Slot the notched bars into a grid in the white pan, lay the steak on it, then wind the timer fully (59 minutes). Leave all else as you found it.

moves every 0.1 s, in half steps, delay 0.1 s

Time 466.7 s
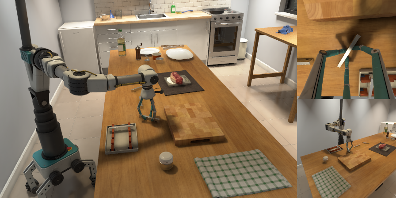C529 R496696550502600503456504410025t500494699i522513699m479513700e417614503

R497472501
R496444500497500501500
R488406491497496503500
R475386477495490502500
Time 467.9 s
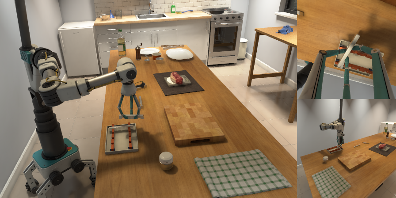C529 R470677523500600505495505400025t500493699i522513699m479513700e390618486

R426530426503468499500e413520476
R455542456502482501500
R481536482502492501500
R493520495
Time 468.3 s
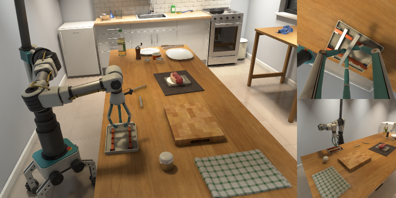C529 R459682512500600507512507401025t500493699i522513699m479513700e374621482

hold
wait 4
R499498502
hold
hold
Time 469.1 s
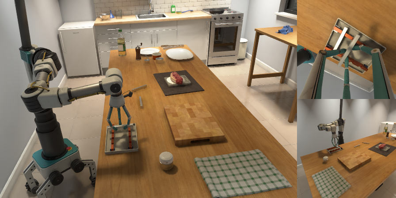C529 R458684511499600508513508401025t500493699i522513699m479513700e373622481

hold
R500512500494500500500
R500528500492502499500
R499536502492502499500
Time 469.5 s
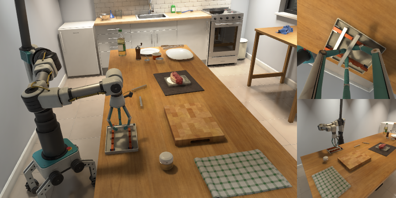C529 R458685511499600506513506401025t500493699i522513699m479513700e373622481

R497532501
R497528501
R497522501
R497516501
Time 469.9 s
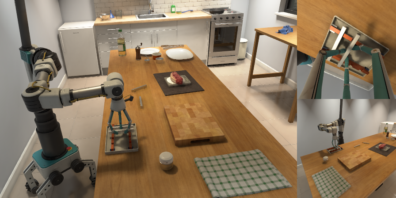C529 R459691511500600503512503401025t500493699i522513699m479513700e373621481

hold
hold
hold
Rt500489500i505503500m495503500
Rt500492498i508505500m492505500
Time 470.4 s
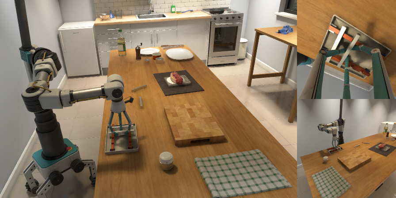C529 R459692511500600504512504401025t500493699i522512699m479513700e373622481

Rt500493497i511507500m488507500
Rt500492500i506504500m493504500
Rt500496501i501500500m498500500
Rt500498502i499497501m501497501
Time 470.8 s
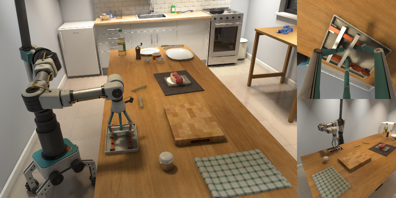C529 R459692511500600504512504401043t500484697i528518699m472518699e373622481

Ri497495501m504494501
Rt500501501i495494502m505493502
Ri497497501m504496501
Ri499501499m503499499
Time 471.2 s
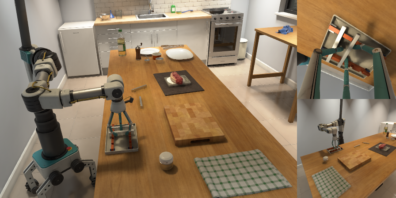C529 R459693511500600503512503401038t500482699i526513700m475514701e373622481

Ri501503498m501501497
Ri502504498m498503497
Ri502502500m496504497
Ri501500500m496503499
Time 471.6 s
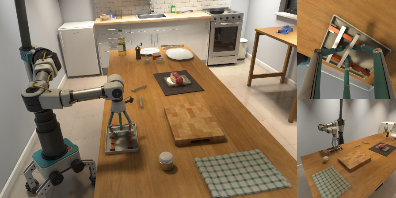C529 R459693511500600504512504401039t500482699i526516699m476515698e373622481

R497482501498500499500i500499501m498500501e504506501
R499456502496500499500e512496503
R504432523494510498500i500500501e520492504
R513420559494528500500m501499501e546484509
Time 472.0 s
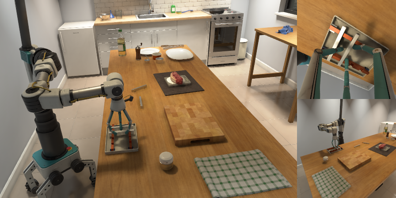C529 R459689511500600503512502401041t500482699i526515700m473516699e373622481

R522432601496548500500i501500500e574486519
R531458635498564499500e591484525
R534480653498574499500e605488535
R534494660501580498500e610490543
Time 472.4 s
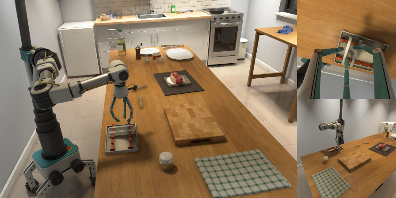C529 R463679527501600500485500401041t500482699i527516700m473516700e382619484

R535498662501582498500e613488551
R537498663503582499500e616484561
R535496662503582499500e618480570
R535496662503582497500e615480580
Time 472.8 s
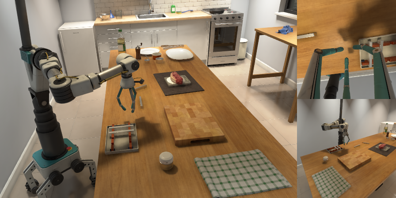C529 R469679553501600499443500418041t500482699i527516700m473516700e401617491

R535496662503582497500
R535498662503580497500
R534502660503580497500
R533510655503578497500
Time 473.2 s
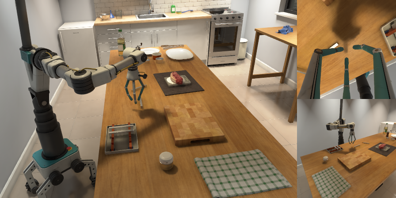C529 R476679580502600500412502452041t500482699i527516700m473516700e420614505

R527524629503566497500
R516544586503544499500
R507546543503524499500
R501532513
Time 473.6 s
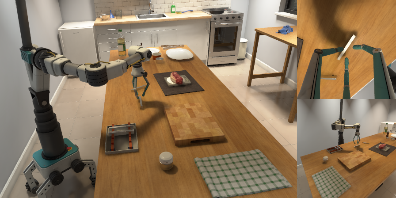C529 R481684600503600500401503484041t500482699i527516700m473516700e434612521

R499512504
hold
hold
hold
hold
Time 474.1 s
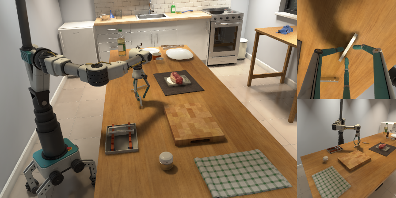C529 R481687601503600501401503487041t500482699i527516700m473516700e435612523

hold
R496496499
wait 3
R496516500
R496534499
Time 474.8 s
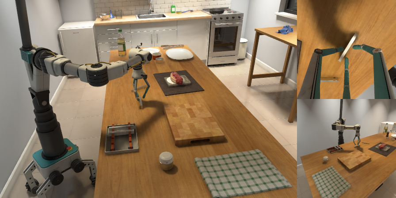C529 R481687601503600501401503487041t500482699i527516700m473516700e434612522

R496546499498500499500e503500503
R500544500
R500530500
hold
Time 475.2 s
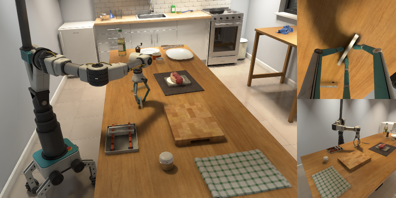C529 R481694601503600500401503487041t500482699i527516700m473516700e435613523

hold
hold
hold
Rt500512500i494497500m505496500
hold
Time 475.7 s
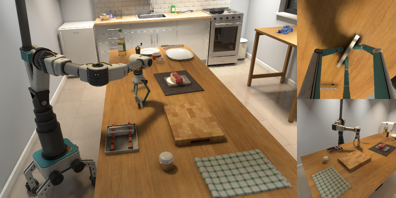C529 R481696600503600500401503487040t500482699i527516700m474516700e435613523

Rt500511499i495497500
Rt500507498m503498500
Rt500511496i497496499m504497499
Rt500514495i496495499m506496499
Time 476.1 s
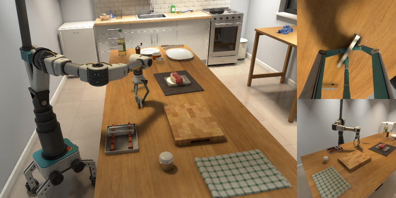C529 R481696600503600500401503487028t500493700i522514700m477514700e435613523

Rt500516494i495492498m507494498
Rt500517494i494490498m507491498
Rt500517494i493487497m506487497
hold
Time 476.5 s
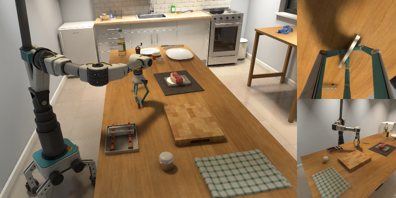C529 R481696600503600500401503487025t500496699i522515700m479516700e435613523

hold
R497468501
R497438497501498503500
R495400481500492504500
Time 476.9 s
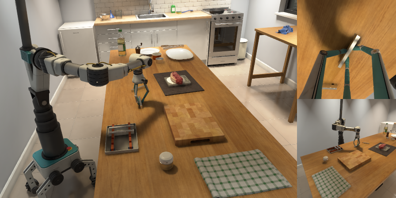C529 R481694600503600500401503487025t500495699i522515700m479515700e435613523

R488386454500480506500
R481406413499462504500
R470442374499444502500
R465474349499434502500
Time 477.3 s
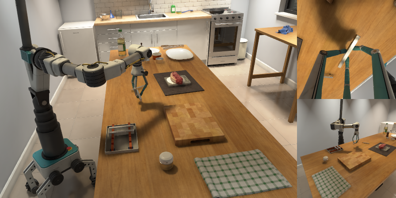C529 R479678592501600500404501474025t500495699i522515700m479515700e431611518

R463490339499430502500
R463496337497428501500e397524406
R465498338498428499500e392528414
R463498339498426499500e392530425
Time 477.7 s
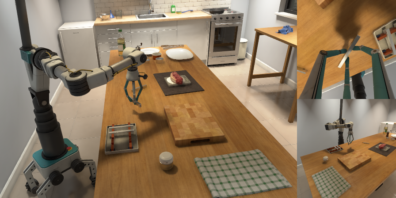C529 R474677566500600500421500438025t500495699i522515700m479515700e416614502

R463498339498426499500e391524433
R463496339497426501500e395522444
R463496337497428501500
R463498337497428501500e397490455
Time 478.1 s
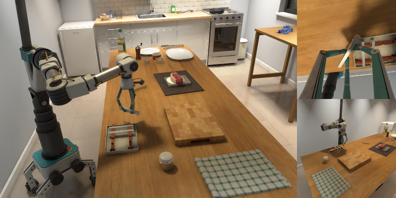C529 R468677539501600500453500412025t500495699i522515700m479515700e397618490

R465498338498428499500e401480463
R464500342498428499500e409480470
R466508351498432499500e425492479
R475526389497448501500e445506487
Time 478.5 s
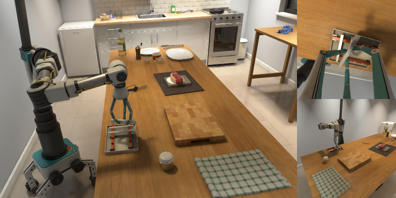C529 R463677512501600500491500400025t500495699i522515700m479515700e380617483

R482544431497468501500e472508493
R493540469
hold
R498506499
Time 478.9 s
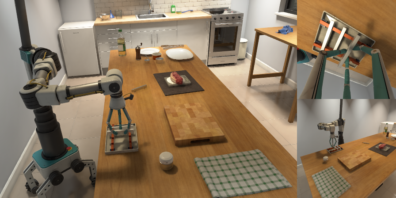C529 R460683500500600499510499400025t500495699i522515700m479515700e372618481

hold
hold
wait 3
R499496504
hold
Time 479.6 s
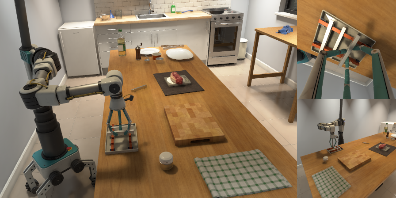C529 R460684500500600499510499400025t500495699i522515700m479515700e372618481

hold
R499496502
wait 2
R498512499501498498500
R498528499
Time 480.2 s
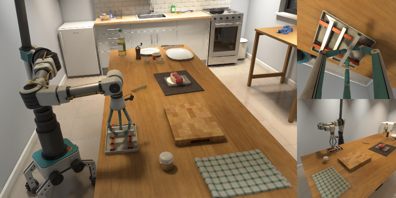C529 R460684500500600499510499400025t500495699i522515700m479515700e372617481

R498536499
R498532499500498500500
R498526499
R497524501e506512502
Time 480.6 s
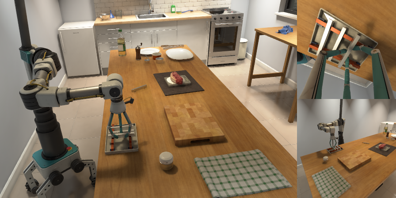C529 R460689500501600499511499401025t500495699i522515700m479515700e372618481

hold
hold
hold
hold
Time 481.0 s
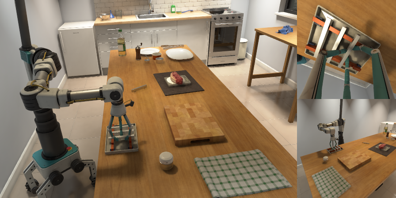C529 R460692500500600499511499401025t500495699i522514700m479515700e372620481

Rt500491499i507504500m493504500
Rt500493498i510506500m489506500
Rt500493497i513508499m487508499
R497498501t500491500i506503500m494503500
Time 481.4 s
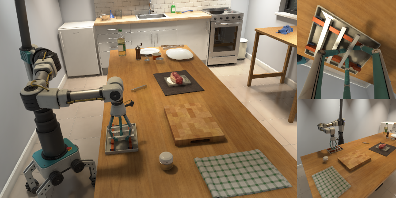C529 R460693500501600499511499401036t500490698i526517700m474518700e372620481

Rt500494502i504500501m502498501
Rt500497502i502497502m506494501
Ri500494503m509491502
Rt500501501i498493503m506495501
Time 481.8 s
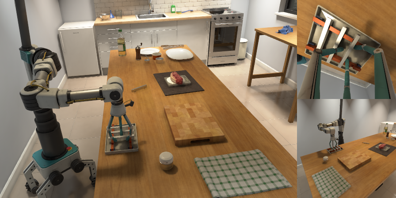C529 R460692500501600499511499401044t500482699i528519700m472518700e372620481

Ri497493502m501500500
R499498502i497496499m498502497
Ri497499497m495504497
Ri502505497m497502499
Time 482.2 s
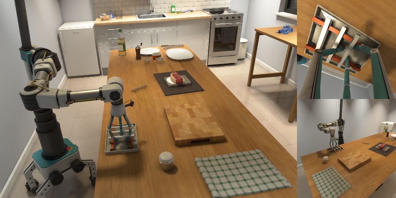C529 R460693500501600499511499401036t500483700i525513702m477516700e372620481

Ri505508497m499501501
Ri505507497m501499501
R499482502i501501500
R499458502502500501500i500496502
